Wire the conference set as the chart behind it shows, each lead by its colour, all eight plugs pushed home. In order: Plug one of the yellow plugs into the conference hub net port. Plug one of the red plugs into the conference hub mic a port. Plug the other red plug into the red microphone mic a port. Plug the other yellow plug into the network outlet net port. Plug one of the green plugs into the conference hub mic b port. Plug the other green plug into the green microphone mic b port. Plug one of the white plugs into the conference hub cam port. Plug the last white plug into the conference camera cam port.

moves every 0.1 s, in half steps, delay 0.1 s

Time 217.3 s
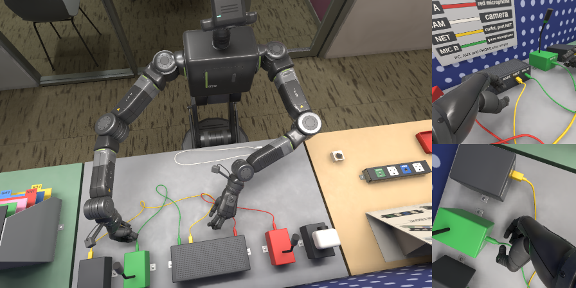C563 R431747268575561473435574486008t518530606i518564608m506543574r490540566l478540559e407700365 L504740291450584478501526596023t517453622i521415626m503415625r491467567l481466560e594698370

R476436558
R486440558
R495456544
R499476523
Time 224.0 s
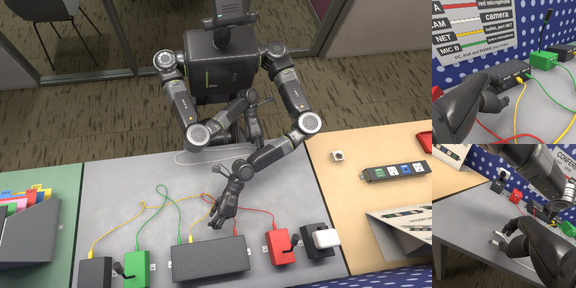C563 R557746376520596480514477404023t516545622i521583625m504583625r491533568l481534560e488700355 L505740291450584478501526596023t517453622i521415626m503415625r491467567l481466560e594698370

R498542502e493556514
R498532500e492542512
R498524500e491530508
R498518500e493526508
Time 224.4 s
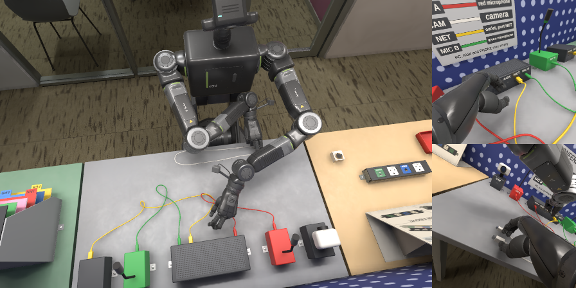C563 R557753376520596480511477403023t516545622i521583625m504583625r491533568l481534560e487709358 L505740291450584478501526596023t517453622i521415626m503415625r491467567l481466560e594698370

Re495516505
Rt500497501
hold
hold
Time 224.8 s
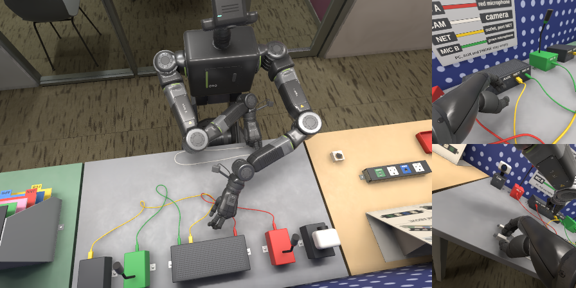C563 R557755376521596480511477403021t517547621i521583625m504583625r491533568l481534560e486713359 L505740291450584478501526596023t517453622i521415626m503415625r491467567l481466560e594698370

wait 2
R500500498t500496501e497512505
Re495514505
R498500500t501497501
Rt501499500
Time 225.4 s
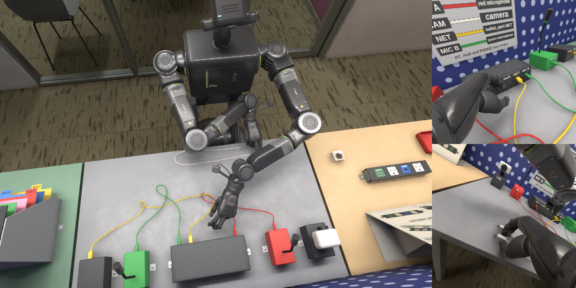C563 R557755376520596480511477403022t516546621i521583625m504583625r491533568l481534560e485714359 L505740291450584478501526596023t517453622i521415626m503415625r491467567l481466560e594698370

Rt501501500
Rt501502500
Rt502501501i500488501m500489501
Rt504505498i501490501m499492503
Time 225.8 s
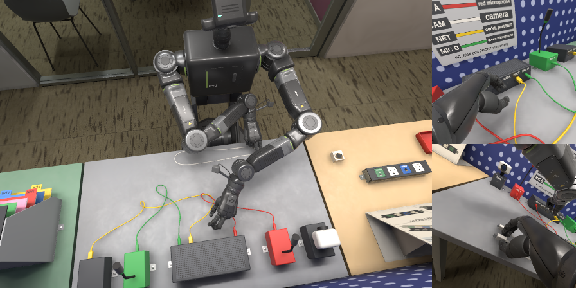C563 R557755376520596480511477403020t517548621i521582625m504583625r491533568l481534560e485715359 L505740291450584478501526596023t517453622i521415626m503415625r491467567l481466560e594698370

Rt503509497i500489501m499491502
Rt501508496i500489499m499491501
Rt498505497i500487498m499490501
R498502502t496504497i500486498m499490501
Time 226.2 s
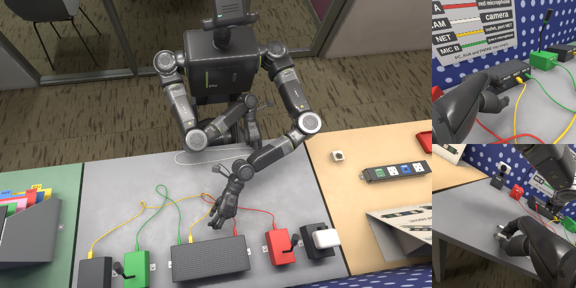C563 R557755376521596479511476403006t520552620i521572627m503575628r491533568l481534560e485714359 L505740291450584478501526596023t517453622i521415626m503415625r491467567l481466560e594698370

Rt495505497m500488500
Rt497507496i499489498m500490499
Rt499510495
Rt502512494i499491498
